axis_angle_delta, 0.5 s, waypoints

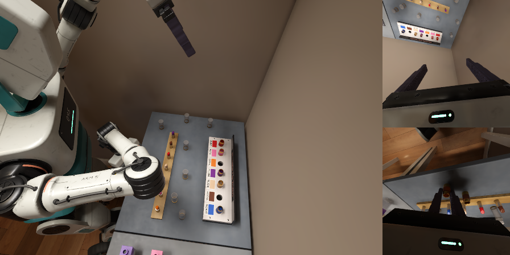R 326 -102 32, 30 -29 -91, 69 72 0, 24. L 533 39 550, 50 0 -87, 0 100 0, 128. Base. Camera 383 -514 858, 21 58 -79, 96 -28 5

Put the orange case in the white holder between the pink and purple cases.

right position: 0.3 0.0 2.0; rotation: 0.50 0.36 0.79 0.1; gripper: 0.0
left position: 0.0 0.0 0.0; rotation: 0.26 0.96 0.12 0.4
base: 0.0 0.0 0.0
